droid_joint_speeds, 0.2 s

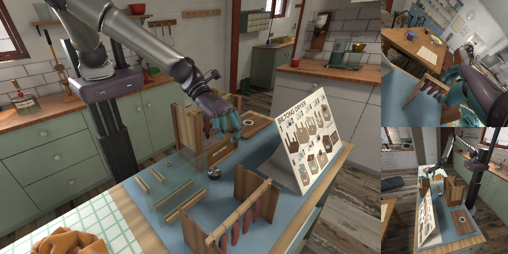R joints 17 59 47 94 51 -42 -70, 688 138 298, 29 -1 -96, 96 -2 29, 37, tips 15 21 124, 24 73 125, 6 72 125, -10 41 66, -21 39 59. Torso joints 946. Base. Camera 969 -214 597, -68 53 -51, 65 76 -8

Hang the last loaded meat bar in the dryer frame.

[0.09, 0.31, -0.15, -0.60, -0.18, 0.47, -0.21, 0.61, 0.000, 0.000, 0.000, 0.000, 0.000, 0.000, 0.000, 0.000, 0.000, 0.000, 0.000, 0.000, 0.000, 0.000, 0.000, 0.004, 0.000, 0.000, 0.00]
